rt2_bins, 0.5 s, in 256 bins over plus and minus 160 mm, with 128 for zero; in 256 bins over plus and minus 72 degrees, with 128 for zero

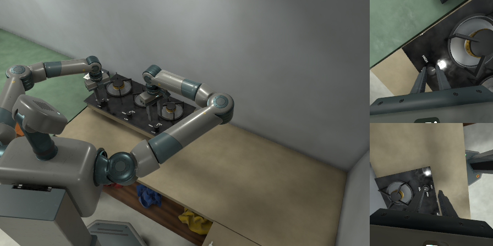R 494 -289 1092, 0 0 -100, -70 72 0, 46. L 698 58 966, 0 0 -100, 66 -75 0, 29. Base. Camera -449 -463 2116, 66 2 -75, 7 -100 4

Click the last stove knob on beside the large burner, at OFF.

0 128 128 128 128 128 128 163 128 128 130 128 128 128 255 128 128 128
